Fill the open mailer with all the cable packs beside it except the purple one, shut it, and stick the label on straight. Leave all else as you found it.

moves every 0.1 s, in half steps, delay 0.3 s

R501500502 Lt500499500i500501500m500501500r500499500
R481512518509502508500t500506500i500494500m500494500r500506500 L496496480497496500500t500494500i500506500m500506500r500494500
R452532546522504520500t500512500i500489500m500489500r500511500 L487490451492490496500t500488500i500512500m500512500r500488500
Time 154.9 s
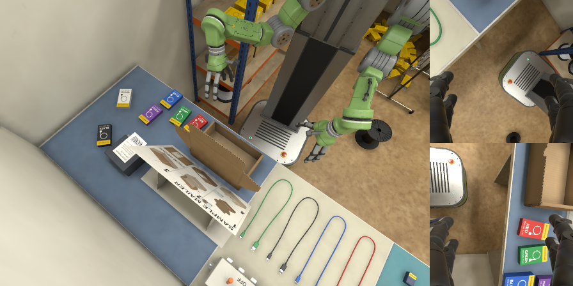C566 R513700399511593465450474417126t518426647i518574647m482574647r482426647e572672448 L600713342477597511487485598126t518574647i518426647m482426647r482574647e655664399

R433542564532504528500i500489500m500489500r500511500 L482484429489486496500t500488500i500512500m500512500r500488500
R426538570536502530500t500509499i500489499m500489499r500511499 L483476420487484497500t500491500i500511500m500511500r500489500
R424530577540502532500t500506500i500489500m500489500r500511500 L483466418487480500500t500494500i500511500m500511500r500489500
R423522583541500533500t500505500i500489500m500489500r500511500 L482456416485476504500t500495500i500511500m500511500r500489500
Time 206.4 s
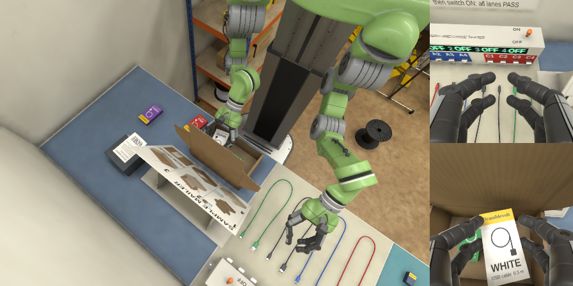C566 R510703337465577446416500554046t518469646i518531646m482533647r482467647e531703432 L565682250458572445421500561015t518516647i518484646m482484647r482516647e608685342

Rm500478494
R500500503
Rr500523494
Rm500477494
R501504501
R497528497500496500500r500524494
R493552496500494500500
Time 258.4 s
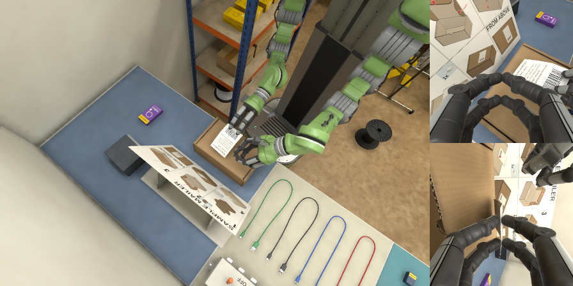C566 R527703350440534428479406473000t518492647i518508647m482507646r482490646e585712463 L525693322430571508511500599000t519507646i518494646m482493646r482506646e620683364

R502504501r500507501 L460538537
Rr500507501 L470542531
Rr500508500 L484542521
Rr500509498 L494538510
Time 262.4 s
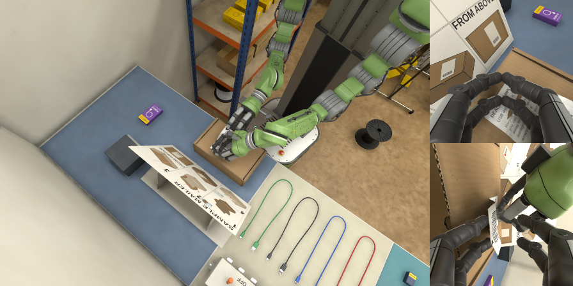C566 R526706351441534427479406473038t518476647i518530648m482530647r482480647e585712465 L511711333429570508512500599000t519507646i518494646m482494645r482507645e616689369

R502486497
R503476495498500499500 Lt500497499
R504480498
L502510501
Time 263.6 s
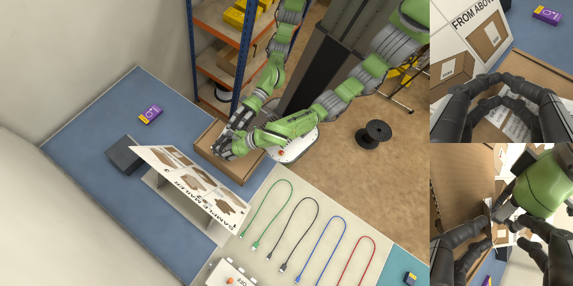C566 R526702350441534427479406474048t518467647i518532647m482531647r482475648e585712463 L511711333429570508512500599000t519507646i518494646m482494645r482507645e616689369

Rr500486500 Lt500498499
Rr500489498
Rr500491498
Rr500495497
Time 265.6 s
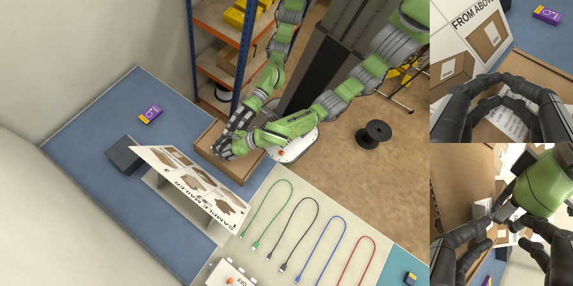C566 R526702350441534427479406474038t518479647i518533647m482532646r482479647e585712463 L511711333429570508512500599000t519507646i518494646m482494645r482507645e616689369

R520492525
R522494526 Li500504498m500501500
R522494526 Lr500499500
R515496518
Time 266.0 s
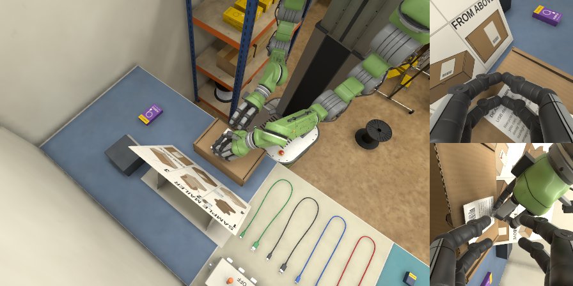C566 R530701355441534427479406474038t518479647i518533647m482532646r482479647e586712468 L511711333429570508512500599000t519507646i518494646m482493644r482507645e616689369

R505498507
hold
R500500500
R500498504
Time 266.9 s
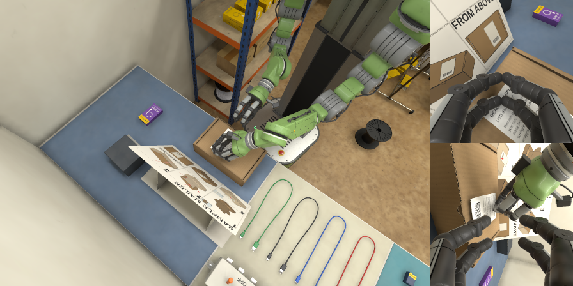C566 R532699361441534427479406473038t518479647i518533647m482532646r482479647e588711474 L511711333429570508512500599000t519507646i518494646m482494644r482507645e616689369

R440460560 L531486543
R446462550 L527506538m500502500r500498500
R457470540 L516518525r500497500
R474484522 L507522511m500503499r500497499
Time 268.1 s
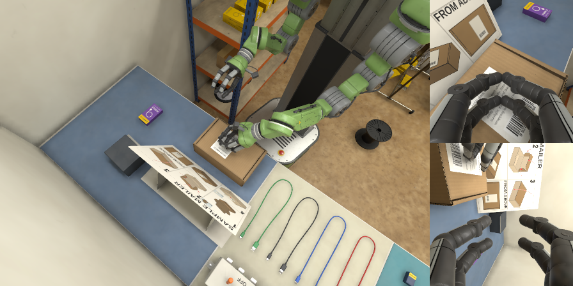C566 R512686384441534427479406473038t518479647i518533647m482532646r482479647e594708476 L517711342430571508512500599000t519507646i518494646m482493645r482507645e623691376

L516518521i500503499r500497499
L505522507
L502520501
R500500500
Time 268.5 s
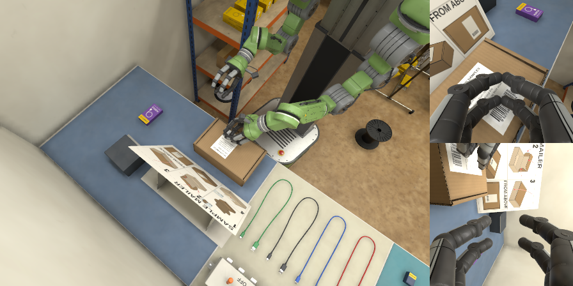C566 R512686385441534427479406473038t518479647i518533647m482532646r482479647e594708476 L523709349430571508512500599000t519507646i518494646m482493645r482507645e629693380

L503506502
hold
hold
L504478500t500500499i500501499m500501500r500499500
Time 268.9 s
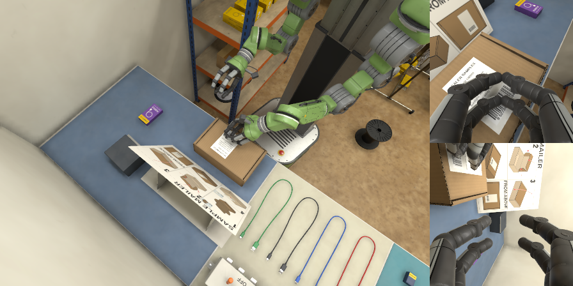C566 R512686384441534427479406473038t518479647i518533647m482532646r482479647e594708475 L523711350429570508512500599000t519507646i518494646m482494645r482507645e630694381

Re500498500 L512450502t500509500i500492500m500492501r500508501e491490495
L532428509t500518501i500482501m500482502r500518502
L554426515t500519501i500480501m500481501r500519501
L569426516t500512501i500486501
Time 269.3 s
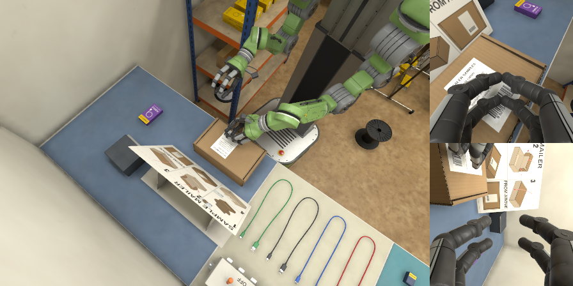C566 R512687384441534427479406473038t518479647i518533647m482532646r482479647e594708475 L524706350430571508512500599000t519509645i518493646m482492645r482508646e629692380

L572426518t500504500m500494500r500506500
L572426518
Re500498500 L571430517t500499500i500500499e523480508
Re500496500 L558442515m500501500r500499500e512490502
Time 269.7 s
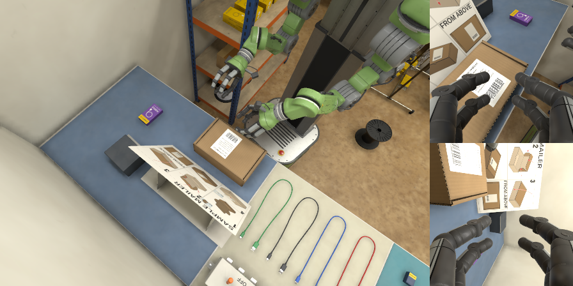C566 R512686384441534427479406473038t518479647i518533647m482532646r482479647e594708476 L537690353429570508511501599036t519526647i518475647m482474647r482526647e636689383

L544456511t500499500i500501500e504492500
L525476505e501494498
L510490503t500499500
Li500501500m500501500r500499500
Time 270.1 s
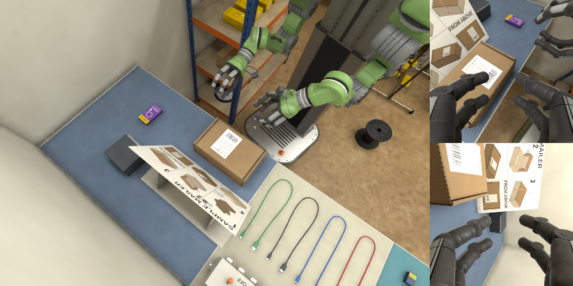C566 R512686384441534427479406473038t518479647i518533647m482532646r482479647e594708476 L550678356429570508511501599035t519525647i518475646m482475647r482525647e639686385

hold
L502500501
hold
hold
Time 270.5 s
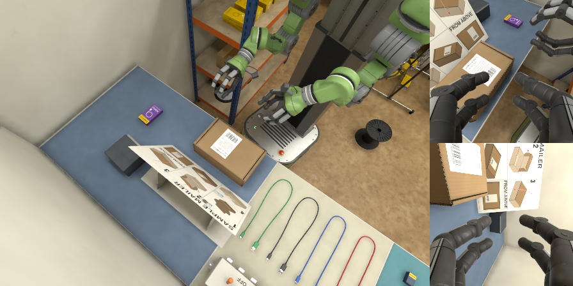C566 R512687384441534427479406473038t518479647i518533647m482532646r482479647e594708476 L551677356430571508512500599033t519525647i518475647m482475647r482525647e639686384

hold
hold
hold
hold
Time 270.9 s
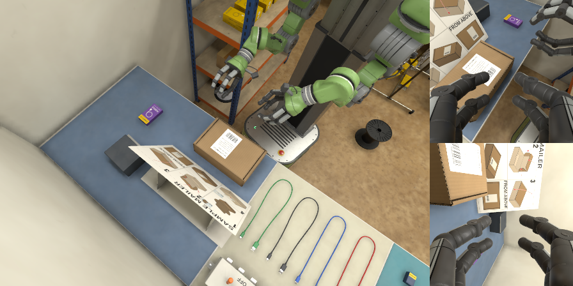C566 R512686384441534427479406473038t518479647i518533647m482532646r482479647e594708476 L551677356430571508512500599033t519524647i518476647m482476647r482524647e639686384

hold
hold
hold
hold
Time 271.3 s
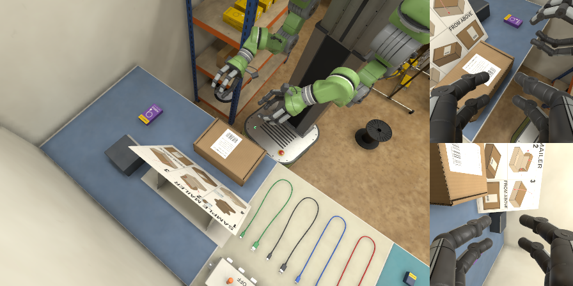C566 R512686384441534427479406473038t518479647i518533647m482532646r482479647e594708476 L551677356430571508512500599033t519524647i518476647m482476647r482524647e639686384

done
